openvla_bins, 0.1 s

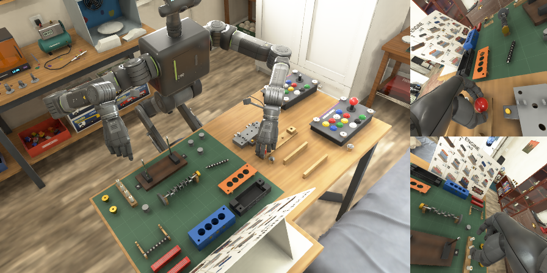R -263 57 1038, 10 70 70, 37 63 -68, 19, tips 14 23 124, 15 71 126, 6 43 74, -10 41 66, -22 39 60. L 230 56 1203, 10 71 70, 35 -68 64, 30, tips 15 -22 125, 24 -68 126, 6 -67 126, -10 -40 66, -21 -39 60. Base. Camera 1735, -10 -70 -70

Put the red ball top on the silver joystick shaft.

128 128 128 128 128 128 50 128 128 128 128 128 128 128 128 128 128 128 128 128 128 128 128 128 128 128 128 128 37 128 124 127 128 130 128 128 129 127 128 128 127 128 128 126 128 128 128
